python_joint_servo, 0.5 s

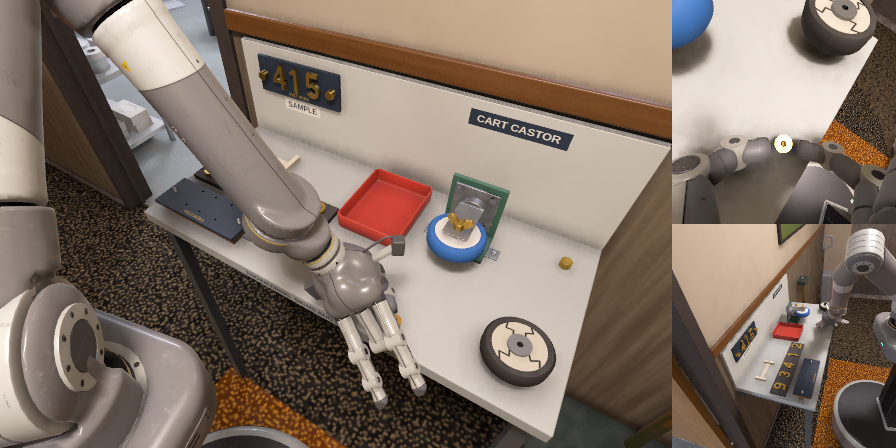R joints -33 46 -53 146 -6 -10 163, 371 -252 9, 10 -57 -82, -93 -34 12, 27, tips 0 -26 157, 30 124 157, 0 24 160, -30 125 157. Torso joints 779. Base. Camera 26 -304 597, 64 27 -72, 35 -93 -4
arm.servo_j([-0.580, 0.802, -0.922, 2.543, -0.105, -0.180, 2.847])
arm.gripper.move(0.027)
arm.move_thumb(0.000, -0.026, 0.157)
arm.move_index(0.030, 0.124, 0.157)
arm.move_middle(0.000, 0.024, 0.160)
arm.move_ring(-0.030, 0.125, 0.157)
torso.move(0.779)
base.move(0.000, 0.000, 0.000)

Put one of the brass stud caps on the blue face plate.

arm.servo_j([-0.580, 0.804, -0.921, 2.543, -0.106, -0.179, 2.848])
arm.gripper.move(0.011)
arm.move_thumb(0.000, -0.020, 0.157)
arm.move_middle(0.000, 0.014, 0.160)
